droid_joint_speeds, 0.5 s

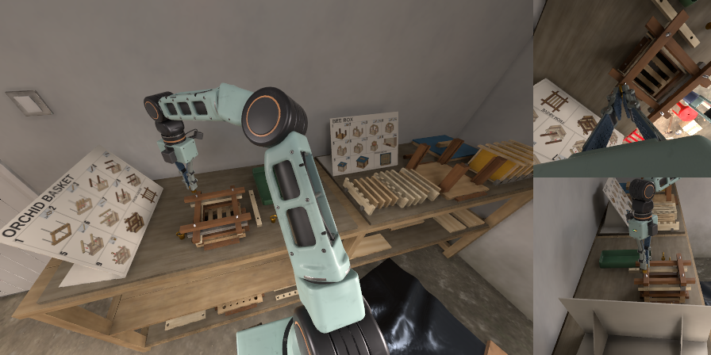R joints -2 43 48 70 -31 79 -99, 540 281 190, 0 0 -100, -56 -83 0, 5. Torso joints 304. Base. Camera 3 116 630, 75 -17 -64, -22 -98 0

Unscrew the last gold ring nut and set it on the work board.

[-0.48, 0.37, -0.40, -0.55, 0.07, 0.00, 1.47, 1.00, -0.001, 0.000, 0.000, 0.000]
